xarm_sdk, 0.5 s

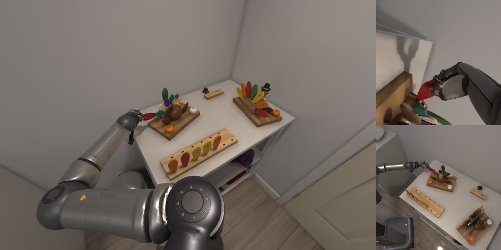R 409 -578 953, -34 -73 -59, 90 -44 1, 1, tips 13 32 104, 20 45 106, 5 46 105, -8 36 47. Base. Head -78 45. Camera 68 -81 1455, 15 -69 -71, -98 -21 0
arm.set_servo_cartesian([409.3, -577.8, 952.9, 178.7, 53.8, 63.1])
arm.set_gripper_position(11)
arm.move_thumb(12.7, 31.7, 103.9)
arm.move_index(20.3, 44.7, 105.7)
arm.move_middle(5.1, 46.0, 105.3)
arm.move_ring(-8.5, 35.5, 47.4)
base.move(0.0, 0.0, 0.0)
head.move(-77.8, 45.0)

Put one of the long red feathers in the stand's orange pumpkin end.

arm.set_servo_cartesian([408.1, -578.1, 952.7, 178.7, 53.8, 63.1])
arm.set_gripper_position(6)
arm.move_thumb(15.7, 45.7, 98.9)
arm.move_index(17.7, 36.1, 102.1)
arm.move_middle(5.2, 39.8, 102.5)
arm.move_ring(-8.5, 36.5, 46.4)
